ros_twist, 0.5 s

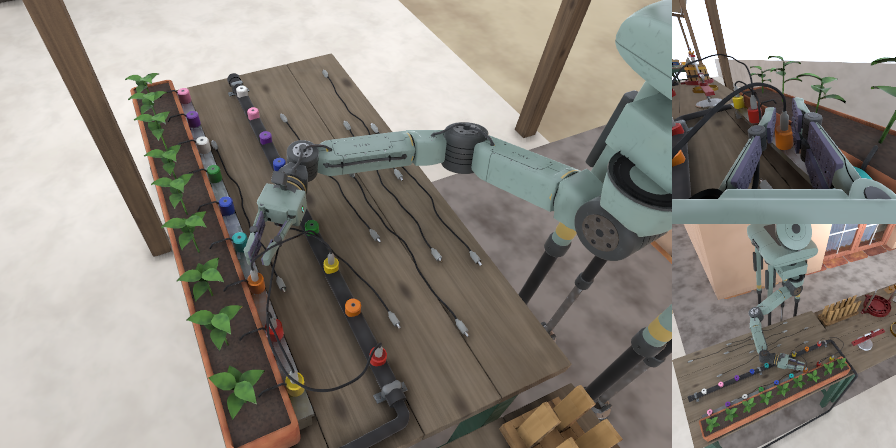R 802 -254 120, 65 76 -3, 76 -65 -1, 20. Base. Camera 888 274 841, -26 -57 -78, -91 41 0

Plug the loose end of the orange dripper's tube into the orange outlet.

twist: {linear: {x: -0.033, y: -0.024, z: 0.120}, angular: {x: 0.94, y: 1.30, z: 0.14}}
gripper: {position: 0.020}
cmd_vel: {linear: {x: 0.000, y: 0.000}, angular: {z: 0.000}}
